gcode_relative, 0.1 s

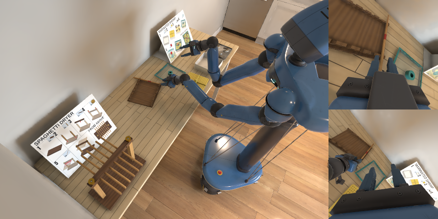R 611 -269 318, 81 -8 -57, 40 -63 66, 44. L 717 -186 63, 74 -25 -63, -3 -94 34, 26. Base. Camera 468 904 1234, 12 -58 -81, -97 -25 4

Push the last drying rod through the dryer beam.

T2 G91 G1 X0.7 Y-1.6 Z-4.7
